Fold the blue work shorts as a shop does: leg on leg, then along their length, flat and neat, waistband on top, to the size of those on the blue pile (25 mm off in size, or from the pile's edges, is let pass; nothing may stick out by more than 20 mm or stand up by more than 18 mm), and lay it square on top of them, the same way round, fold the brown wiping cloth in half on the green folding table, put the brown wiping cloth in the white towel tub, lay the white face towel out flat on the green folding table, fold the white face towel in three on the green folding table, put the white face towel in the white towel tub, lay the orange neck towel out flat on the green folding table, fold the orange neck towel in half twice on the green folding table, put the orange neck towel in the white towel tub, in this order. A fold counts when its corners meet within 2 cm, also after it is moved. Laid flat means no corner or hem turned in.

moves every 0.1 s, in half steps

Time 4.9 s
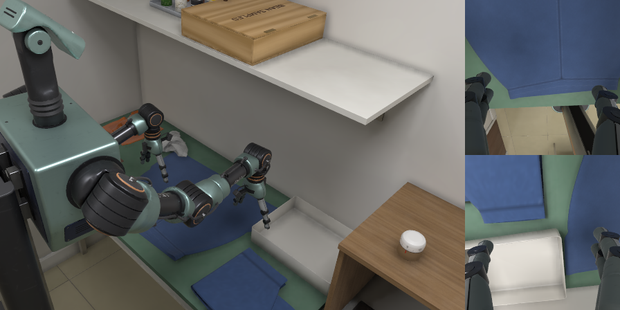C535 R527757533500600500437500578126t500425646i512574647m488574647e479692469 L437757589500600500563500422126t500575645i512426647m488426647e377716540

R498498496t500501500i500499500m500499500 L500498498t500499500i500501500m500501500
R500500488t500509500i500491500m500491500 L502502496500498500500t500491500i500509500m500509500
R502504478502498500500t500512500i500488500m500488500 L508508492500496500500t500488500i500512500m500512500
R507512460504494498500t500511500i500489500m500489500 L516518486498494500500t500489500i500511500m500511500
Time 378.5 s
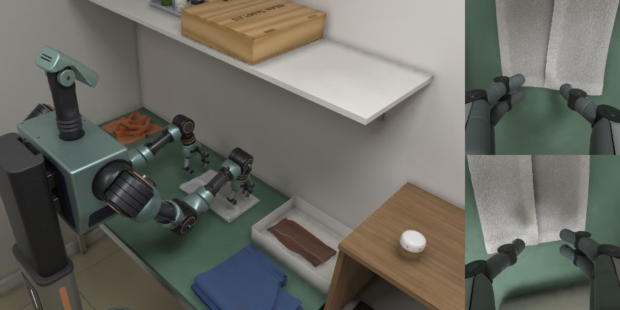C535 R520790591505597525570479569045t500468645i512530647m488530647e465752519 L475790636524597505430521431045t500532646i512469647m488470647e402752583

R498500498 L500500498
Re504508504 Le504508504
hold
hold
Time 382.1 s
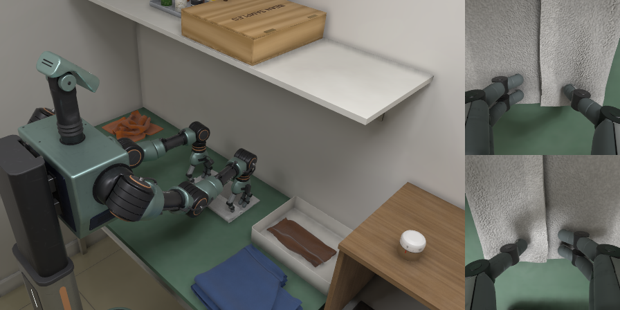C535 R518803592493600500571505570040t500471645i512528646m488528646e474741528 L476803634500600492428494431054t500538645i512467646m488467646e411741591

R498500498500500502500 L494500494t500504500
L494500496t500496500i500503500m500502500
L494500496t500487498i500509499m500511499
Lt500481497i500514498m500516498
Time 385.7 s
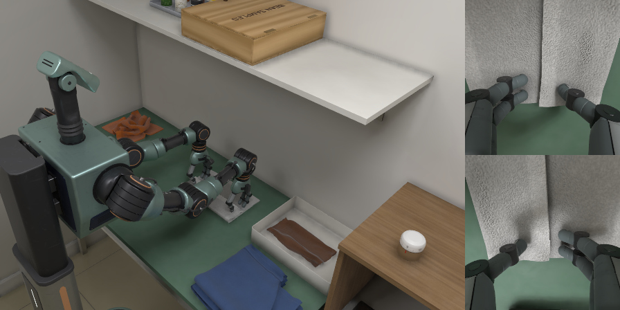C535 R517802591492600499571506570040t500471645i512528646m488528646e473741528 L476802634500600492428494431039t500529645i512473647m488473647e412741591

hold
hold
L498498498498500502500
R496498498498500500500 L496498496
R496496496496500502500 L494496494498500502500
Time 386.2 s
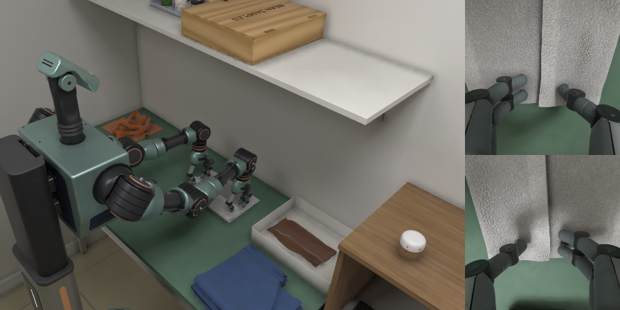C535 R517802592492600499571506570040t500471645i512528646m488528646e473741528 L476802634499600491428493431040t500529645i512473647m488473647e412740592

R496496494494500504500 L492496492498500504500
R496496494494500504500 L492496492498500506500
R494496494494500502500 L492496492496500508500
R492496494496500502500 L492496492496500506500
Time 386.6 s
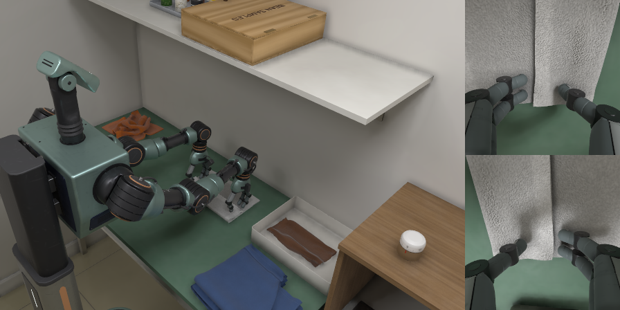C535 R516802591489599494571512570040t500471645i512528646m488528646e475738530 L475802633494599489429488431040t500529645i512473647m488473647e413738592

R494496494498500502500 L490496492496500504500
R494496494498500502500 L490496490496500504500
R494496494498500502500 L490496492496500504500
R494496494498500504500 L490496492496500504500
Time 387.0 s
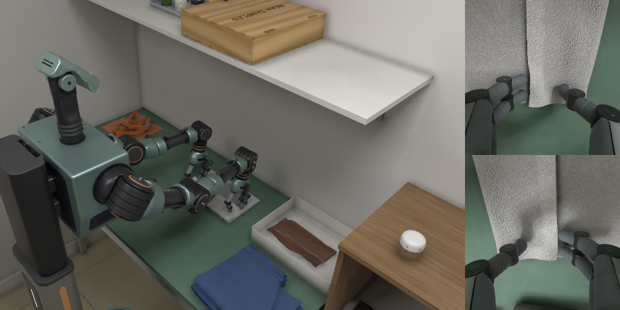C535 R515802590488599493571514569040t500471645i512528646m488528646e475738530 L473802631491599487429484431040t500529645i512473647m488473647e413738593

R494498492 L490496492496500504500
R494498494498500502500 L492496492
R492498494 L492496492498500502500
R494496496498500500500 L492498492498500502500
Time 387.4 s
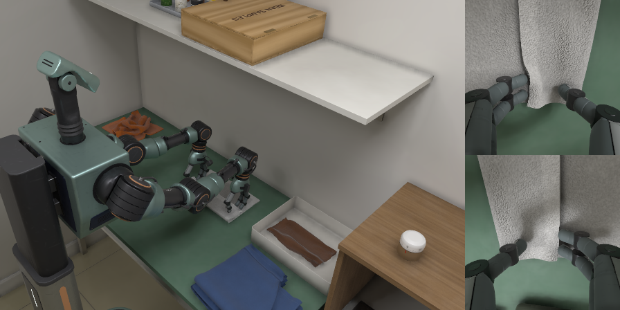C535 R514802589486599491571516569040t500471645i512528646m488528646e475738530 L472801630489598484429481432040t500529645i512472647m488473647e413738593

L494498494498500502500
hold
R498498496
hold
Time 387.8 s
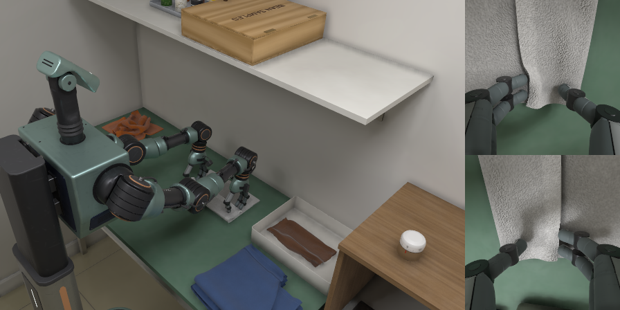C535 R514802589486599490571517569040t500471645i512528646m488528646e475738530 L471802629488598483430479432040t500529645i512472647m488472647e413738593

hold
hold
R498494498502500500500 L498494498
R500490498 L496492500502500496500
R500488498504500498500 L498488502504500494500
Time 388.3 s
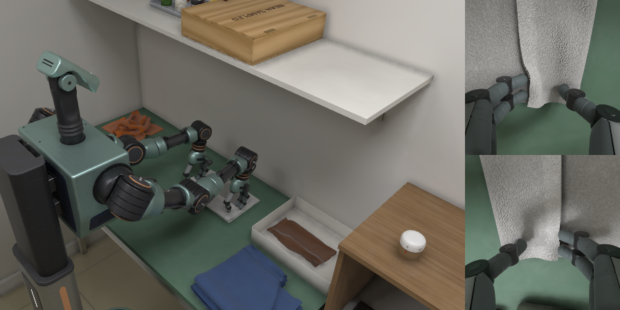C535 R514801589486599491570516569040t500471645i512528646m488528646e475738530 L471801630489598484429481432040t500529645i512472647m488473647e413739592

R500484498508500496500 L496486502506500492500
R500482498508500494500 L498482502506500490500
R502480500508500494500 L496482502506500490500
R502482500508500496500 L496482504506500490500
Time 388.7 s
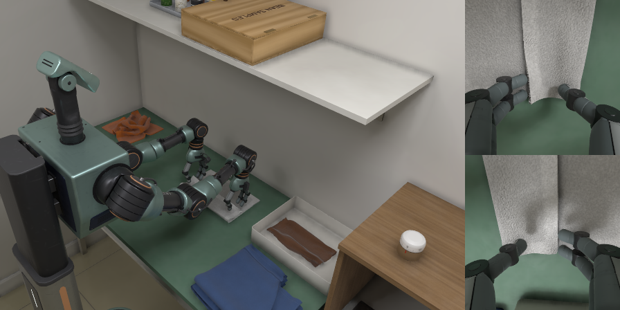C535 R515798589489599497571510570040t500471645i512528646m488528646e472743528 L471798631496599488429488431040t500529645i512472647m488473647e410744589

R502484498508500496500 L496484504506498492500
R502488498 L498488502504498494500
R500492500502500498500 L498490500504500496500
R500494498
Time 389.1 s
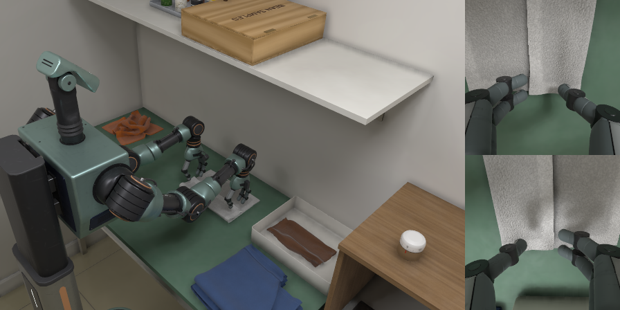C535 R516795589491600501571506570040t500471645i512528646m488528646e471744526 L471795632501600491429495430040t500529645i512472647m488473647e408747587

hold
R498498498
hold
B501500500
B508500500
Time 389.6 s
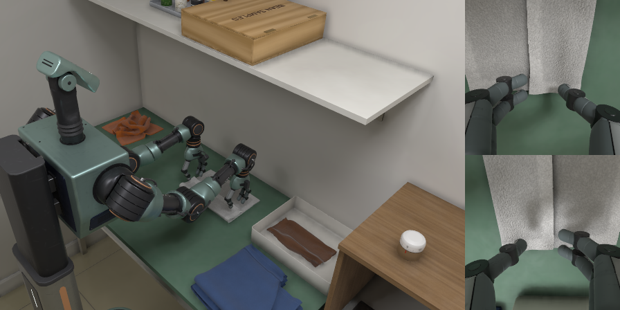C535 R516795589492600501571506570040t500471645i512528646m488528646e471745526 L471795632501600492429495430040t500529645i512472647m488473647e408747587

B521500500
B535501500
L506504506498500500500 B544501500
B546501500
